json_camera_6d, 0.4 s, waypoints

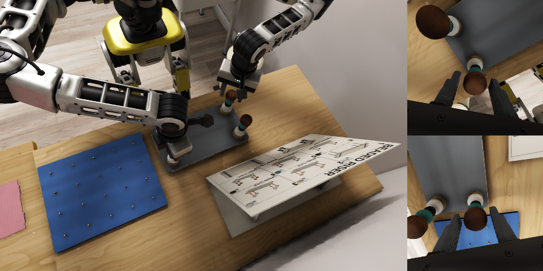R -85 36 660, -11 39 91, 50 82 -29, 48. L 88 -127 750, -11 39 91, -94 -33 3, 48. Base. Camera 740, 11 -40 -91
{"right": {"position": [-0.085, 0.036, 0.660], "rotation": [0.862, -0.421, 0.283, 0.496, 0.817, -0.294], "gripper": 0.048}, "left": {"position": [0.088, -0.127, 0.750], "rotation": [-0.315, 0.858, -0.406, -0.943, -0.331, 0.031], "gripper": 0.048}, "base": [0.000, 0.000, 0.000]}

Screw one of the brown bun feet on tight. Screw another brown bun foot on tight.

{"right": {"position": [-0.085, 0.037, 0.660], "rotation": [0.101, -0.909, 0.406, 0.989, 0.136, 0.059], "gripper": 0.048}, "left": {"position": [0.088, -0.128, 0.751], "rotation": [0.583, 0.769, -0.263, -0.806, 0.505, -0.308], "gripper": 0.048}, "base": [-0.001, 0.000, 0.000]}
